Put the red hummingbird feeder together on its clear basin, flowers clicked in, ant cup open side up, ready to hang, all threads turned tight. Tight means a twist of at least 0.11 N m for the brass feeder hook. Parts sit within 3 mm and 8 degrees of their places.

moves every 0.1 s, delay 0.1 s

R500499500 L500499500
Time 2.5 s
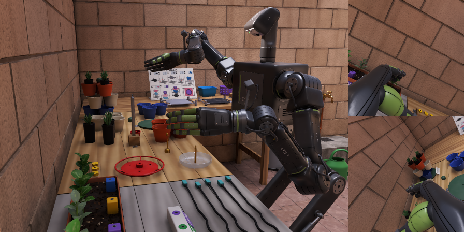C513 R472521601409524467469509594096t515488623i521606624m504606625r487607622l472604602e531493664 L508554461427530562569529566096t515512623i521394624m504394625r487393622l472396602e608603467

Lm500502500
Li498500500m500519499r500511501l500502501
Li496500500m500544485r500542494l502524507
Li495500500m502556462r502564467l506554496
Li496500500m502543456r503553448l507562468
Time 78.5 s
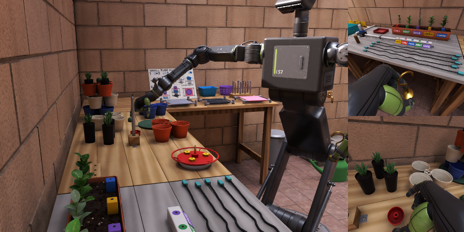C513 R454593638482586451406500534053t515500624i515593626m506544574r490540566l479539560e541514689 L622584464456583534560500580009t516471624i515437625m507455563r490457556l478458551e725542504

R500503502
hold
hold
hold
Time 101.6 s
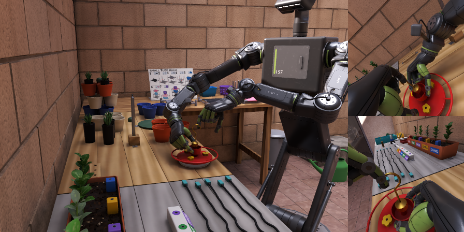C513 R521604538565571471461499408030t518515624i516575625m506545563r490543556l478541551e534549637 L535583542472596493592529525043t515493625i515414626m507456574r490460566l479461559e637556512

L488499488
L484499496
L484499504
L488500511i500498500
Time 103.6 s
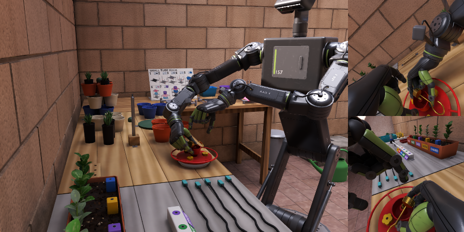C513 R521605538565571472461499408029t516516624i516575625m506545563r490543556l478541551e534549637 L527583544472596493592529525043t515493625i515414626m507456574r490460566l479461559e631554516

L516499510
L518499501
L517500495
L511499495
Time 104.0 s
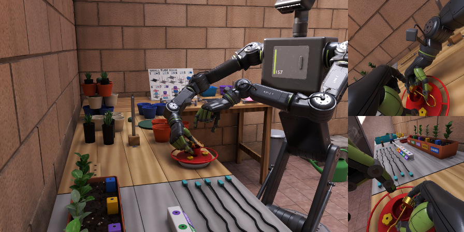C513 R521605538565571472461499408029t516516624i516575625m506545563r490543556l478541551e534549637 L534583545472596493592529525043t515493625i515414626m507456574r490460566l479461559e635556514

hold
hold
hold
hold
R502501500t501530492i503469490 Lt500495500i500505500
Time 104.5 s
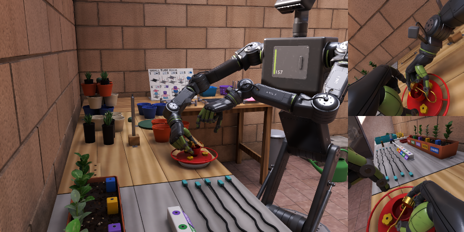C513 R521605538565571472461499408029t516516624i516575625m506545563r490543556l478541551e534549637 L534583545472596493592529525043t515493625i515414626m507456574r490460566l479461559e636556513

R502500500t500510499i501489499 Lt500489500i500511500
R501499500t500499500i500501500
R501499501t500497500i501503500 L501499500499501500500t500491499i500508499m500500499r500500499l500500499
R501499501t500496500i500505500 L500499501497502500500t500499500i500502500m499500500r501500500l500499500
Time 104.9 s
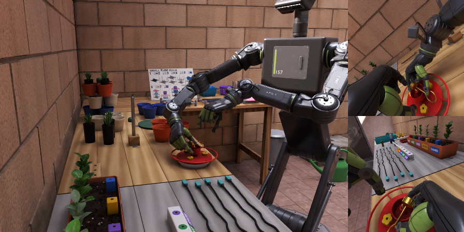C513 R521605538565571472461499408033t516513624i516577625m506545563r490543556l478541551e534549637 L534583545472596492593529524027t515483625i515424626m507456574r490460566l479461559e636556513

R500498501t499495500i500507500m500500502r500500503l500500503 L498499501495504499500t500499499i500505499
R499497501t499497500i499505500m500499506r500499504l500499503 L496498501492507498500t501486498i502516497m500500498r500500498l500499499
R498497501t499500500i499501500r500498507l501498506 L494498501489509498500t500499500i500499500m500500501r499500500l500500501
R497497502t499502500m500500506 L492498501487510497500
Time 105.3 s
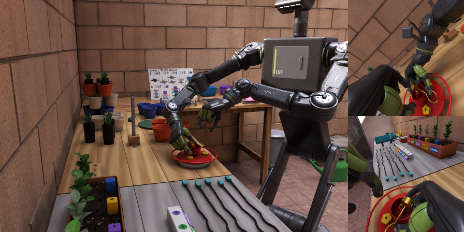C513 R520605539565571472461499408039t515510624i515583625m506544568r490542560l478540554e534549637 L532583545473595484595529512014t516474623i516435624m506456573r490460565l478460559e633553513

R495497502m500500506r500500503l500500503 L492498501486510497500r500500501l500501501
R491497504r500500502l500500502 L492498501486511497500e488483500
R489496505t500501500r500500502l500500502 L493499501486511497500
R486496506m500500502 L493498500486511497500t500501500l501500500
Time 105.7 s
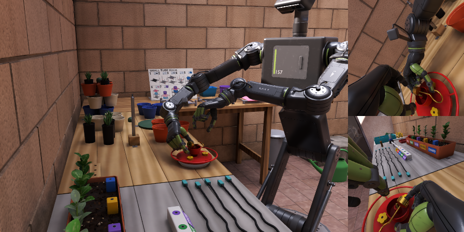C513 R516604540565571472461499408036t515512624i515582625m506544573r490541564l478540558e533548636 L528583544474591468597524491025t515481624i515425625m506456575r490460566l478461560e628546513

R484496507500500500500 L493499501487511497500
R483495507r500499501 L492498501487511497500
R483495507 L492499501486511497500
R485496506 L494500500486511498500
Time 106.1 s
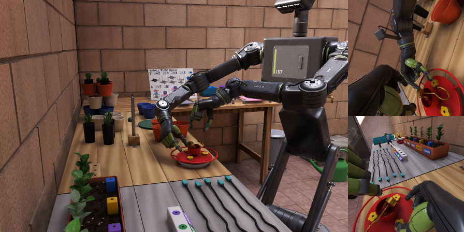C513 R508603543565571472461499408036t515512624i515582625m506544575r490540566l478539559e533547632 L524582544472584454594515470026t515482624i515425625m506456575r490460566l479461560e623541514

R488496505 L495501499487511500500
R495497503 L497503497487510502500
L498505496486511503500
L499506496486511503500
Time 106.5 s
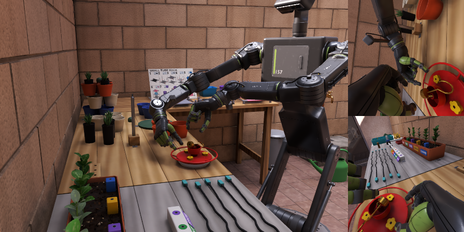C513 R504602544565571472461499408036t515512624i515582625m506544575r490540566l478540559e533546630 L521584543462573443588509453026t515482624i515425625m506456575r490460566l479461560e623539514

L499506496487511504500
L498505496488510504500
L499505496489509503500e500497498
L499504497491508502500
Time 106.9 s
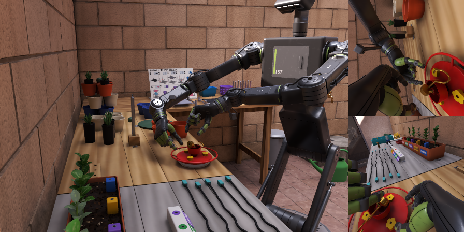C513 R504602544565571472461500408036t515512624i515582625m506544575r490540566l478540559e533546630 L520586541450560437579503439026t515482624i515425625m506456575r490460566l479461560e624539513

L500502498494505502500
L501500499497502501500
L502499499499501500500
hold
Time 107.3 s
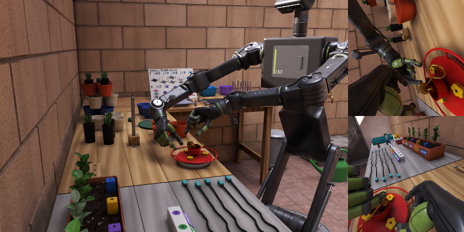C513 R504602544565571472461500408036t515512624i515582625m506544575r490540566l478540559e533546630 L519587540446555437576500435026t515482624i515425625m506456575r490460566l479461560e624539512

L501499500
hold
L501500500
L500507500500502500500
L499515501500505500500
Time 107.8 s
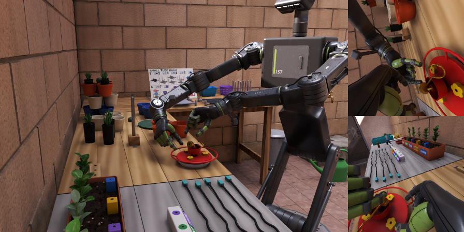C513 R504602544565571472461500408036t515512624i515582625m506544575r490540566l478540559e533546630 L519587540446555437576500435026t515482624i515425625m506456575r490460566l479461560e624540513

L499519501501505500500
L500519501501504500500
L500516501
L501512501500501500500
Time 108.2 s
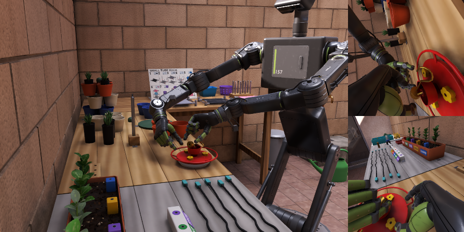C513 R504602544565571472461500408036t515512624i515582625m506544575r490540566l478540559e533546630 L518595540442556441572500430026t515482624i515425625m506456575r490460566l479461560e625543514

L501505500
hold
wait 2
L502499500t500495500i500505500
L502499499
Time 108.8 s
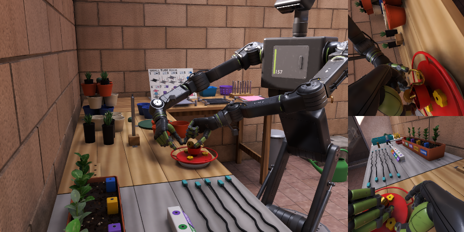C513 R504602544565571472461500408036t515512624i515582625m506544575r490540566l478540559e533546630 L518598541442556441571500430026t515482624i515425625m506456575r490460566l479461560e625545515

Lt500495500
Lt500496500i499505500
Lt500496500i499505500
Lt500496500i500505500
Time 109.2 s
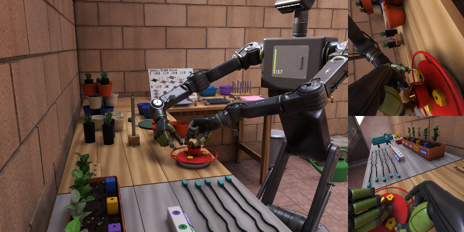C513 R504602544565571472461500408036t515512624i515582625m506544575r490540566l478540559e533546630 L518599540442556441571500430017t515476624i515430626m506456575r490460566l479461560e625545515

Lt500496500i500506500
Lt500496500i500506500
Lt500496500i500506500
Lt500496499i501505499
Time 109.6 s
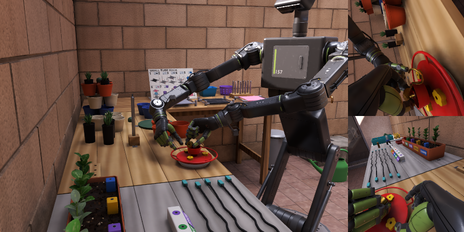C513 R504602544565571472461500408036t515512624i515582625m506544575r490540566l478540559e533546630 L518599540442556441571500430011t515472625i515436626m506456575r490460566l479461560e625545515

L502497501t501488497i502512496m500500497r500499498l500500498
L502495500t501480493i503519492r500500497
L501492500t502478493i503520492m500500497l501500497
L501489500t502477492i504521492m500500497r500500497
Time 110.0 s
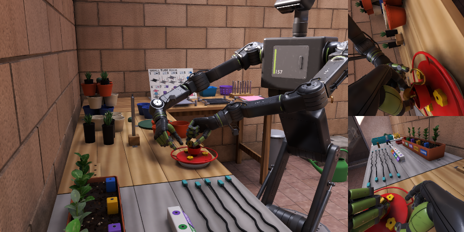C513 R504602544565571472461500408036t515512624i515582625m506544575r490540566l478540559e533546630 L518598540442556441571500430009t515471624i515438625m506456572r490460564l479461558e625544514

L501484500t502478493m500500497r500500497l501499497
L501481500m500500497
L502479500i502521492m500500497r500500497l500500498
L502479500m500500497l500500498e497484494
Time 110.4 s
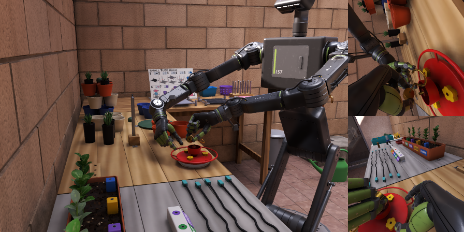C513 R504602544565571472461500408036t515512624i515582625m506544575r490540566l478540559e533546630 L518591541441556441571500429009t514470624i518437625m506456569r490460561l479460555e625540512

L502482500
L501486500t504479493m500500497r500499497l500499498
L501491500
hold
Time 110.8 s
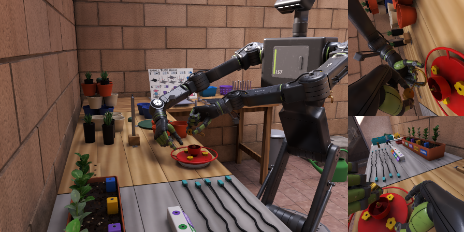C513 R504602544565571472461500408036t515512624i515582625m506544575r490540566l478540559e533546630 L518585541442556441571500430009t515471624i516437625m506456566r490460559l479460553e624536511

Lm500499498r500499499l500499499
hold
Rt500494500i500506500
Rt500493500i500507500 L502498500503498501500r499499499l500499499
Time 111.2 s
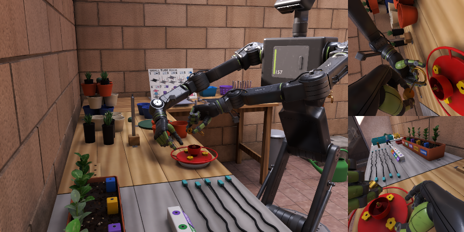C513 R504602544565571472461500408036t515512624i515582625m506544575r490540566l478540559e533546630 L518584540442556441571500430009t516471624i516437625m506455563r490458557l478459552e624535510

L502498500507496501500
L502498499511494501500
L502497498514492502500
L503497498516491502500
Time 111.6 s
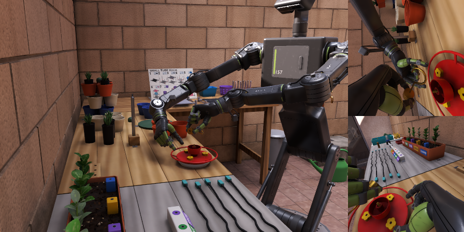C513 R504602544565571472461500408046t515506624i515588625m506544575r490540566l478540559e533546630 L518584540445562444576509435009t516471624i516437625m506455563r490458556l478458551e625538510

L504497498516491502500
L503496498516490503500
L503496499516490503500
L503497499517490502500
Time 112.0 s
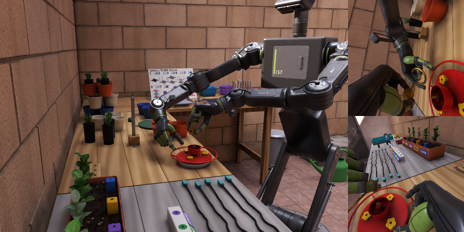C513 R504602544565571472461500408046t515505624i515588625m506544575r490540566l478540559e533546630 L519584540450573454583526452009t516471624i516437625m506455563r490458556l478458551e628543510

L503498498516491502500
L503498497516491503500e505510502
L504497497516490503500
L504497498517490502500
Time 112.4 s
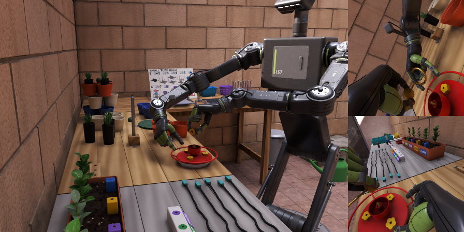C513 R504602544565571472461500408046t515505624i515588625m506544575r490540566l478540559e533546630 L520584539454582468588540475009t516471624i516437625m506455563r490458556l478458551e632550512

L503497499517491502500
L503498498516491502500
L503498498516490503500
L503497498516490503500
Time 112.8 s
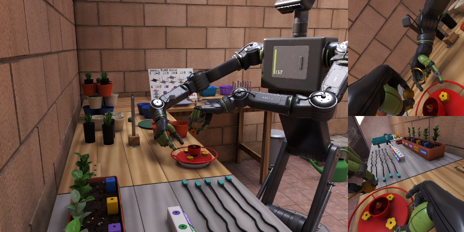C513 R504602544565571472461500408046t515505624i515588625m506544575r490540566l478540559e533546630 L521583539455587481589545496009t516471624i516437625m506455563r490458556l478458551e634554513

L504497498516490502500
L504497497517490502500
L504498498517491503500
L503499498516491503500
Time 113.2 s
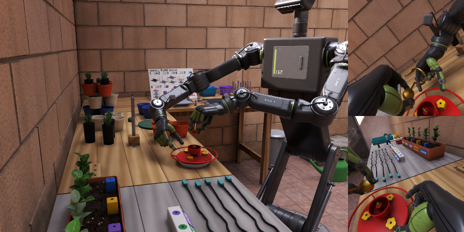C513 R504602544565571472461500408046t515505624i515588625m506544575r490540566l478540559e533546630 L522583539453588496586546521009t516471624i516437625m506455563r490458556l478458551e636560516

L503501498516490502500e503509508
L502503499516490502500
L502504499516491502500
L502504499517491502500
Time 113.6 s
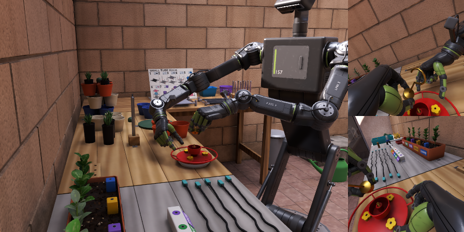C513 R504602544565571472461500408046t515505624i515588625m506544575r490540566l478540559e533546630 L522584538450586511580541544009t516471624i516437625m506455563r490458556l478458551e638565520

R503499500 L502504499517490502500
R510499497e499498503 L502505499516490502500
R517499495 L502505499516490503500
R521498492 L502504500516490503500
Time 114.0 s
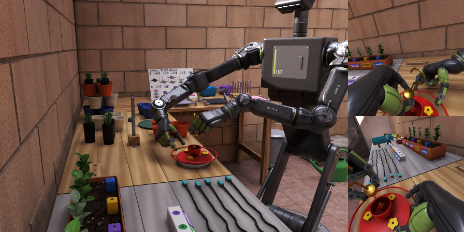C513 R508602543565571472461499408046t515505624i515588625m506544575r490540566l478540559e533546633 L522586538444579526570528566009t516471624i516437625m506455563r490458556l478458551e641571527

R524499492 L502505500517491502500
R525500491 L502505500517491502500
R522501492 L502505499516490502500e502505508
R518500493 L502504499515491502500e501502501
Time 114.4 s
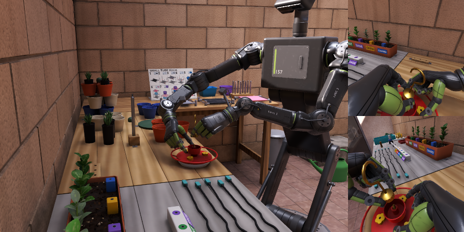C513 R517603540565571472461499408046t515505624i515588625m506544575r490540566l478540559e533547637 L522589539437569536558511580009t516471624i516437625m506455563r490458556l478458551e642575533

R514500495 L502504499513492502500e501502502
R508500497 L502503500510494502500e501502503
L502501501506496501500
L501499500503498500500
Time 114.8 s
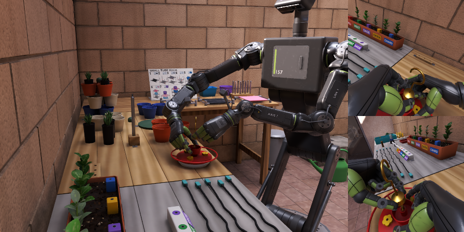C513 R521603538565571472461500408046t515505624i515588625m506544575r490540566l478540559e533548637 L522590539432562540551500586009t516471624i516437625m506455563r490458556l478458551e643575533

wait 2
L502499500
Rt500506500i500496500
R502498500 L502500500
Ri500496500 L501501501
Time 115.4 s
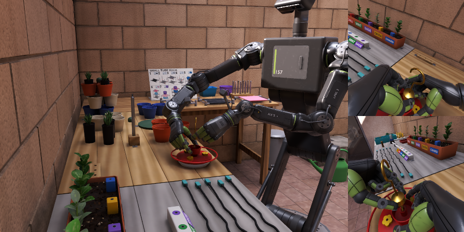C513 R521603538565571472461499408041t515509624i515586625m506544575r490540566l478540559e533548637 L522590539432561540550499587009t516471624i516437625m506455563r490458556l478458551e643576534

Rt500504500i500495500 L501502500499500499500
Rt500504500i500495500 L501502500499500498500
Ri500495500 L501503500499500498500e497495494
Rt500503500i500495500 L501504500e497494491
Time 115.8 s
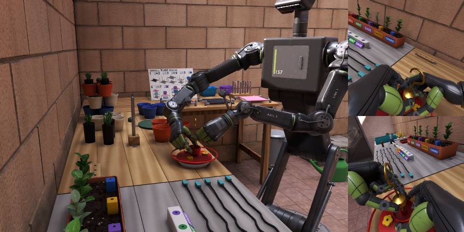C513 R521603538565571472461499408034t514513624i515581625m506544575r490540566l478540559e533548637 L522592539433563539550499587009t516471624i516437625m506455563r490458556l478458551e642576534

R502499500t501498500i500495500 L501503499499500499500e497495492
Ri500499500 L501503499e497496494
Rt501508499i501493499m500500499r500500499 L501503500
R501499501t501517498i502485497m500500497r500500497l500500498 L501503500
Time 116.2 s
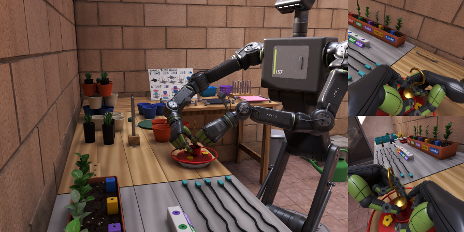C513 R521603538565571472461499408034t515511624i515578626m506544575r490540566l478540559e533548637 L522594539434565539550499587009t516471624i516437625m506455563r490458556l478458551e642574531

R501501501t501523496i502479495l501500497
R501501500i502480496m500500497r500500497 L502500500
Rt501523496i502479495m500500497r500500497l501501498
Rm500500497r500500497l501500498
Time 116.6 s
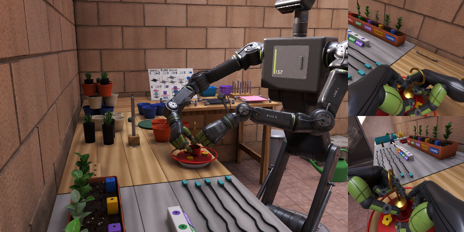C513 R521603538565571472461499408030t516515624i515576625m506544571r490540563l479540556e533548637 L522595539434565539550499587009t516471624i516437625m506455563r490458556l478458551e642574531

Rm500500497r500500497l500500498
Ri502479496m500500497r500500497l500500498
hold
Rm500500497r500501498l500501498 L500499500
L500500500
Rm500500497r500501498l500501498 L500502500
